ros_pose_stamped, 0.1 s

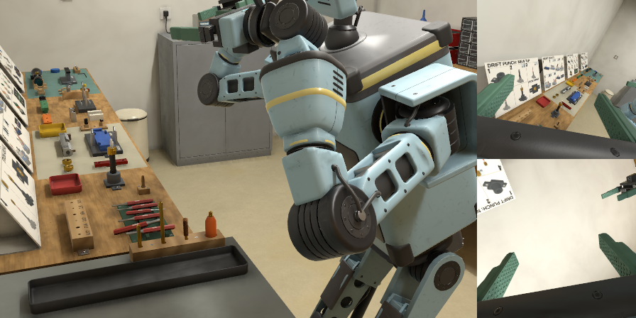R 247 -332 476, 79 59 -12, -56 79 25, 110. L 415 66 494, 50 -86 -7, -85 -51 15, 110. Base. Camera 710 1072 618, -32 -88 -34, -94 34 0
right_pose: {position: {x: 0.2472, y: -0.3319, z: 0.4762}, orientation: {x: -0.144, y: 0.735, z: 0.288, w: 0.597}}
right_gripper: {position: 0.1100}
left_pose: {position: {x: 0.4154, y: 0.0662, z: 0.4944}, orientation: {x: 0.660, y: -0.314, z: 0.564, w: 0.385}}
left_gripper: {position: 0.1100}
base: {forward: 0.0000, left: 0.0000, turn_left: 0.000}

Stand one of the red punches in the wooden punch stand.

right_pose: {position: {x: 0.2581, y: -0.3270, z: 0.4761}, orientation: {x: -0.115, y: 0.755, z: 0.336, w: 0.552}}
left_pose: {position: {x: 0.4154, y: 0.0662, z: 0.4942}, orientation: {x: 0.660, y: -0.314, z: 0.564, w: 0.385}}
base: {forward: -0.0001, left: 0.0001, turn_left: 0.000}
